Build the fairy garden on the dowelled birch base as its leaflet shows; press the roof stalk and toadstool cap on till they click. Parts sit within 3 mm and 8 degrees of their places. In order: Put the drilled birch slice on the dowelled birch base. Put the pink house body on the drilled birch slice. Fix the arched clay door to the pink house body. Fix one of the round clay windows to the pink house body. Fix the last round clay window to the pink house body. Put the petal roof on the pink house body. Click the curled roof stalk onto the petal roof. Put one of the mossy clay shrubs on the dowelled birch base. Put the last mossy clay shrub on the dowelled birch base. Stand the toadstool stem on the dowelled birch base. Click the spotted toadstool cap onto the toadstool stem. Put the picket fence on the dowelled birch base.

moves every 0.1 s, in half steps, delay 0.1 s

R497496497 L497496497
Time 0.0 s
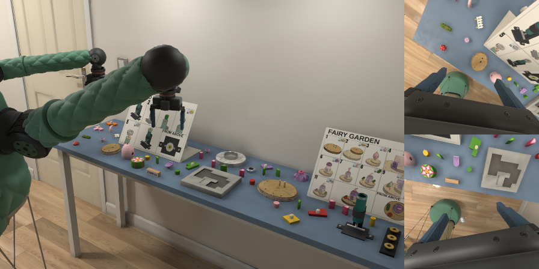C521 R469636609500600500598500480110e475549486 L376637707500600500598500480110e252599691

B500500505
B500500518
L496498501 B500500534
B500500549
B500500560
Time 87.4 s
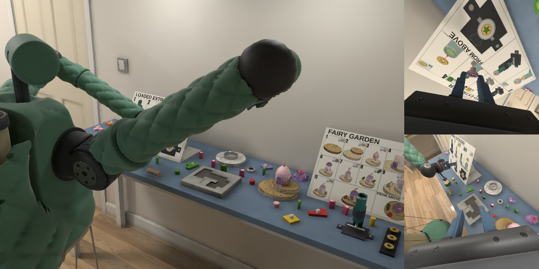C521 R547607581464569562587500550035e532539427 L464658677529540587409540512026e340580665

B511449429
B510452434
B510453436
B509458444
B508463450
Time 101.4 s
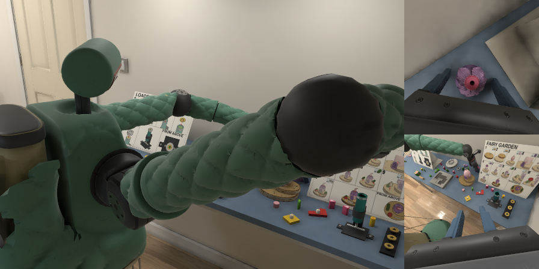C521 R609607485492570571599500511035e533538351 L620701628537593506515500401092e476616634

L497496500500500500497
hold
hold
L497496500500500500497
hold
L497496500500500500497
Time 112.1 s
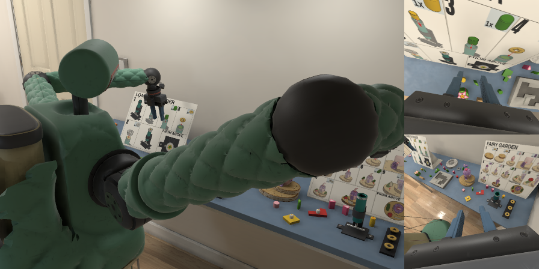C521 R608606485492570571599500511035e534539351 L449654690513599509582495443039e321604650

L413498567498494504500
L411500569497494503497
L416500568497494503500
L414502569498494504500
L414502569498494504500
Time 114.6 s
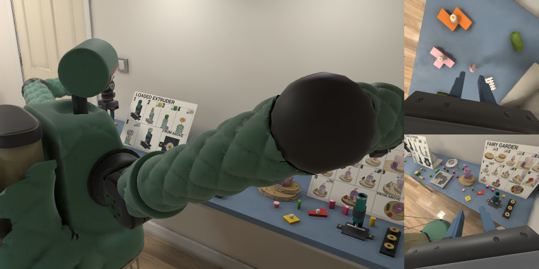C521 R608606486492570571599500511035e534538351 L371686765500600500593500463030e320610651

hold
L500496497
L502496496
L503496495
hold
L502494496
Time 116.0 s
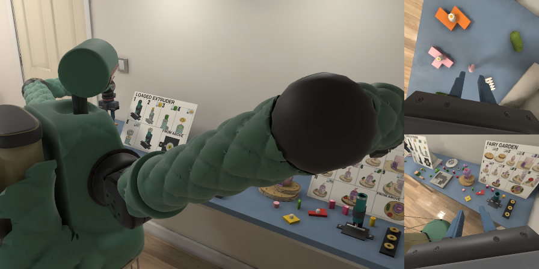C521 R608607486492570571599500511035e534538351 L372688764500600500593500463030e320610651

L500520497501500502500
L500520497
L500520497
L500520497e513510509
L499520496e512512508
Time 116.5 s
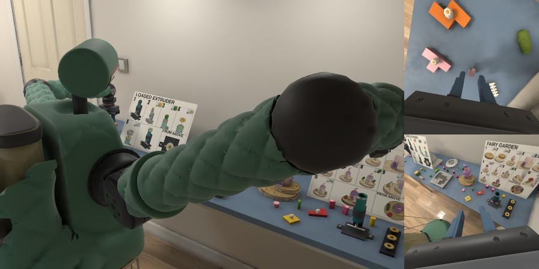C521 R608607486492570571599500511035e534538351 L372694765500600500593501463030e322611651

L497520497
L500518497
L500516497
L500512497
hold
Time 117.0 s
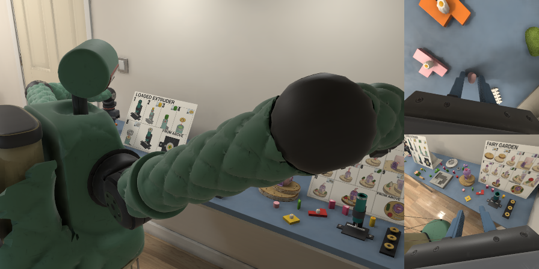C521 R608607486492570571599500511035e534539351 L372700764500600500593500463030e323613652

L499498498
L499496498500500500493
hold
hold
L500494497500500500493
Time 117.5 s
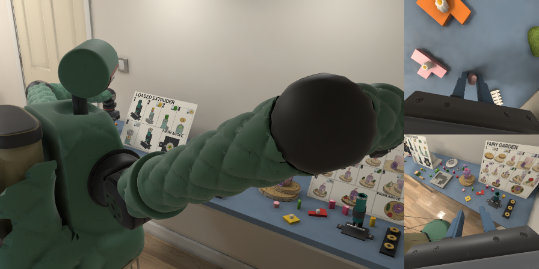C521 R608607486492570571599500511035e534539351 L372701765500600500593500463023e323613652

hold
L500496497500500500494
hold
L499496496500500500494
hold
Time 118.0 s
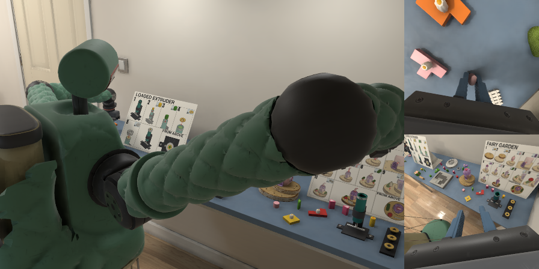C521 R608607486492570571599500511035e534539351 L372701765500600500593500463016e323613652

hold
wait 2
L499482498
L500468497
L503450485502504499500
L506436471500508500500
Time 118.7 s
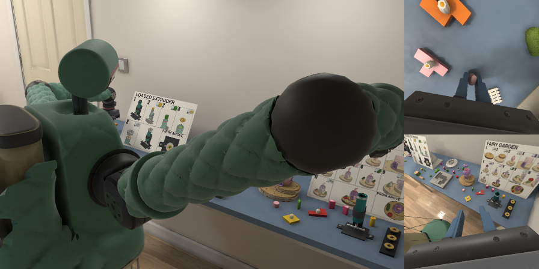C521 R608607486492570571599500511035e534539351 L372699764500600500593500463016e322613652

L510426447500514500500
L515426426500518500500
L519426415500518500500
L523428414497520500500
L536440413497520500500
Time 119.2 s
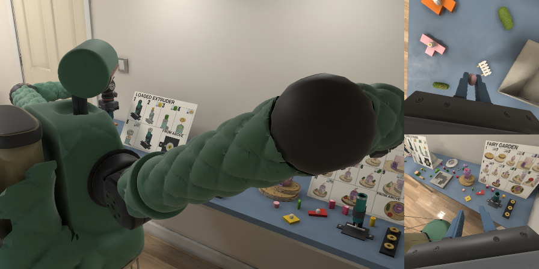C521 R608606486492570571599500511035e534539351 L375681750500600501587501451016e308615643

L549452413497520500500
L562462415498520501500
L569468414500520500500
L576474416499520498500
L575480419497520500500
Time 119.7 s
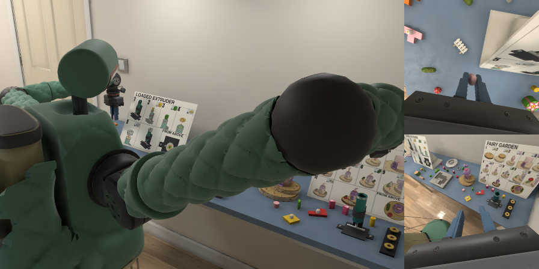C521 R608607486492570571599500511035e534539351 L389669728499600501577501436016e301617637

L578482422497520500500
L582484421499520498500
L584486422499520498500
L581490425500520500500
L583490425500520500500
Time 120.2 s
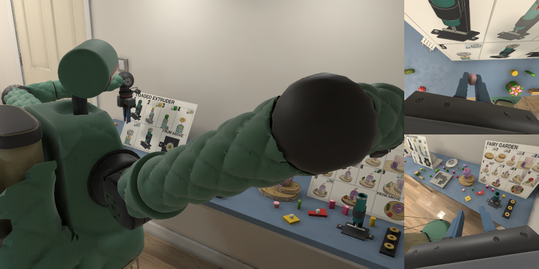C521 R608607486492570571599500511035e534539351 L410665708500600500564500423016e304615640

L582490427499518498500
Re508500506 L585492427499520498500e549476532
L583494428499520498500
L595490420500522500500
L594492422500522500500
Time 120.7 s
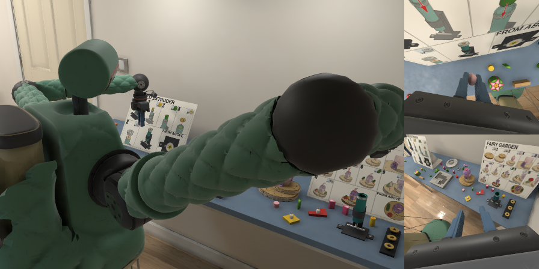C521 R608607486492570571599500511035e534538351 L432664690500600500549500413016e313611647

L586498428497520500500
L584496432499518498500e574464534
L586496431500520500500e580464534
L583494434500520500500e584472533
L585498430500520500500e591474532
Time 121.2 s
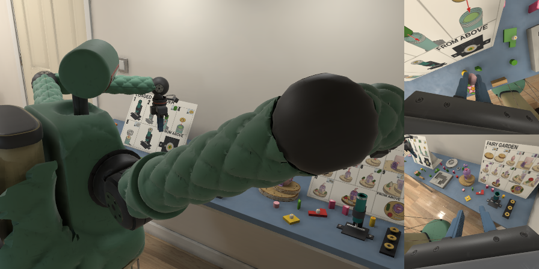C521 R608607486492570571599500511035e534539351 L457663671500600500532500405016e332603656

L587498433499520498500e596466528
L587498433499518498500
L586496434499518498500
L584496435500520500500
L585496437502520499500e608478515
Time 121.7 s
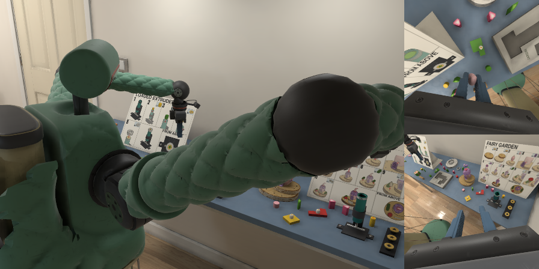C521 R608607485492570571599500511035e533538351 L481663653499600500514500401016e356596663

L588496434500520497500e614474510
L588496437499520498500e613478505
L588496437499520498500e615484501
L588496437500520500500e615490499
L588496443500518500500e615490493
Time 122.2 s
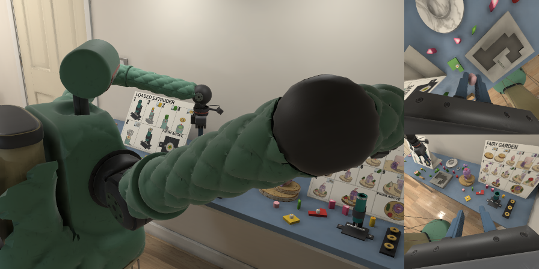C521 R609607485492570571599500511035e533538351 L505663636499600500495500400016e384589666

L589496441499518498500e614492489
L591494443500520497500e615494483
L592494442500520497500e618496477
L590496446499520498500e612500474
L592494450499520498500e611504470
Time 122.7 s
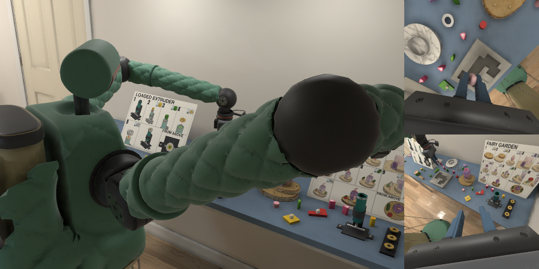C521 R609607485492570571599500511035e533538351 L531662621499600500478500403016e413586663

L594494453502520499500e610506466
L596494455502518499500e609508461
L598492460499518498500e608510457
L600492466499520498500e607512453
L600492469500520497500e602512449
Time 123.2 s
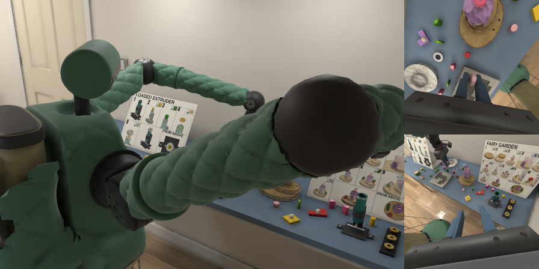C521 R609607485492570571599500511035e533538351 L557661609499600499460499408016e441586654

L603492469502520499500
L600492472502518499500
L591496474500518497500
L572504480500516497500e575522449
L548512488502510499500
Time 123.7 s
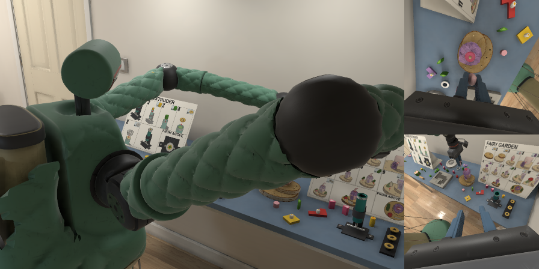C521 R609607485492570571599500511035e533538351 L585660601499600499444499417016e465590640

L524516495
L503518500499502498500
L496510501
R496496501
hold
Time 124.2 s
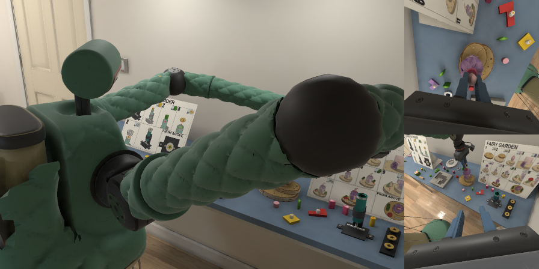C521 R608607485492570571599500511035e532538351 L592665599500600499440499420016e471593636

hold
hold
hold
L494498502
L493498504
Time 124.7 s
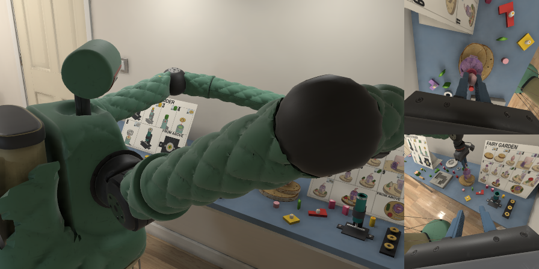C521 R609607485492569571599500511035e533538351 L592665599500600499440499420016e471593636

hold
hold
hold
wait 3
L497502500503500500500
L499506498504500502500
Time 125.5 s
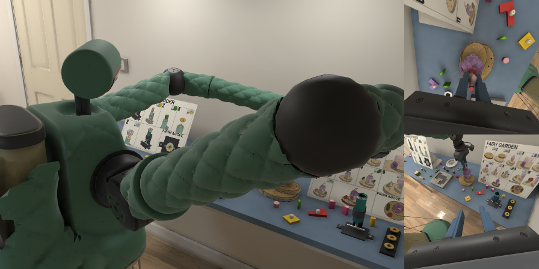C521 R608607485492570571599500511035e533538351 L591665600500600499440499420016e471593637

L499508498
L497508500
L497508500
L497506500
L497510500
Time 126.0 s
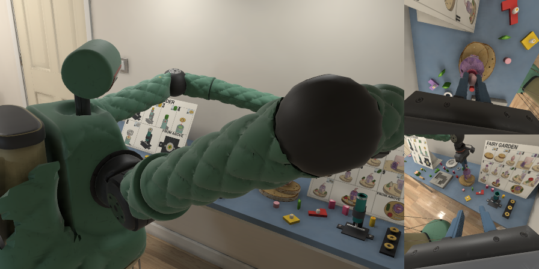C521 R608607485492570571599500511035e533538351 L592667600499600501440500420016e472594636

L497510500
L497502500
L497502500
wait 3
L497504500
L497508500
L497510500
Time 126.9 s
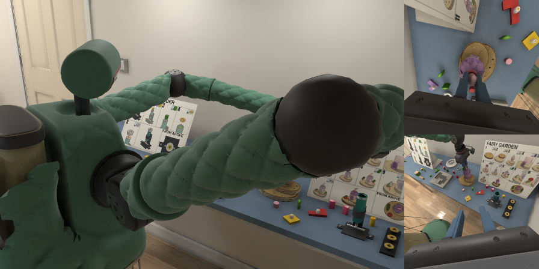C521 R608607485492570571599500511035e533538351 L592669600499600501440500420016e472595636

L497514500e515512490
L497516500e515512490
L497518500
hold
L498518501
hold
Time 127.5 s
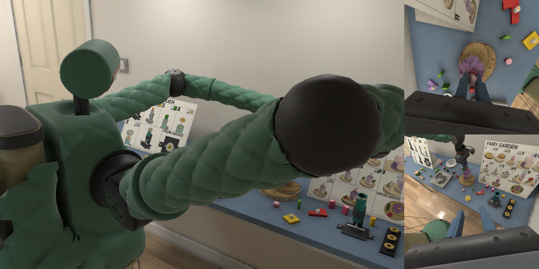C521 R608607485492570571599500511035e533538351 L592669600499600501440500420016e472595636

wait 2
L497510500
L497504500
L498500501
L497494500
L497492500
